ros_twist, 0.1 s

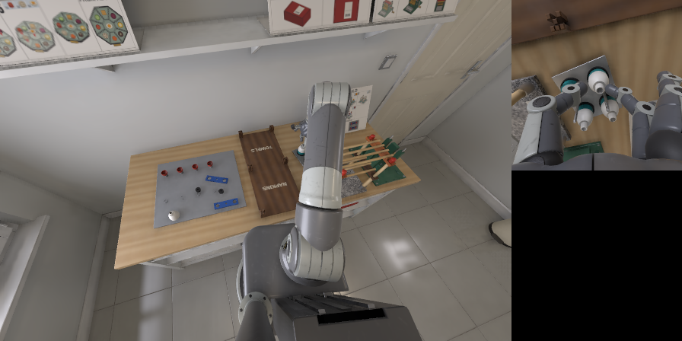R 708 -199 124, 6 2 -100, 100 -8 5, 30, tips 0 -28 175, 30 106 171, 0 25 177, -30 107 170. Base. Head -5 57. Camera 10 150 922, 54 -4 -84, -8 -100 0

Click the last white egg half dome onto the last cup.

twist: {linear: {x: -0.100, y: 0.207, z: 0.011}, angular: {x: 0.09, y: -0.04, z: 0.32}}
gripper: {position: 0.033}
thumb: {thumb_x: 0.000, thumb_y: 0.000, thumb_z: 0.000}
index: {index_x: 0.000, index_y: 0.019, index_z: -0.016}
middle: {middle_x: 0.000, middle_y: 0.000, middle_z: 0.000}
ring: {ring_x: 0.000, ring_y: 0.047, ring_z: -0.033}
cmd_vel: {linear: {x: 0.000, y: 0.000}, angular: {z: 0.00}}
head: {pan: 0.00, tilt: 0.00}
